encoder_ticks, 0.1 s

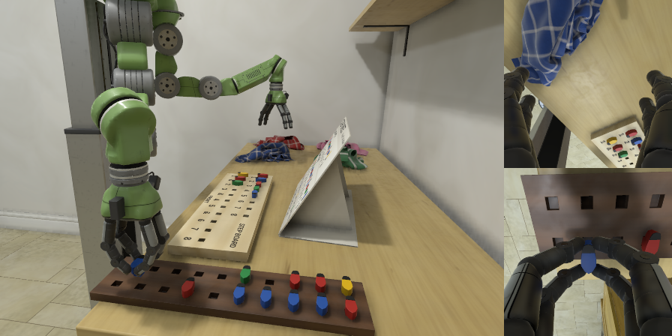R joints 73 9 25 79 121 147 57, 210 -626 68, 0 0 -100, 99 -17 0, 6, tips 19 -10 146, 18 12 146, -18 11 146, -18 -10 146. L joints 15 -4 79 39 117 152 -121, 520 311 189, 0 0 -100, 73 -68 0, 126, tips 18 74 147, 18 -74 147, -18 -74 147, -18 74 147. Torso joints 717. Base. Camera 406 -1120 379, 1 96 -27, 100 0 1
2881,2150,2329,2944,3423,3718,2699,6,19,-10,146,18,12,146,-18,11,146,-18,-10,146,2215,2000,2951,2495,3377,3777,669,126,18,74,147,18,-74,147,-18,-74,147,-18,74,147,717,0,0,2048

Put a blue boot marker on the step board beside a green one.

2865,2106,2405,2941,3366,3787,2578,0,19,-1,142,18,-3,140,-18,-1,141,-18,2,141,2216,2001,2951,2495,3377,3777,669,126,18,74,147,18,-74,147,-18,-74,147,-18,74,147,717,0,0,2048
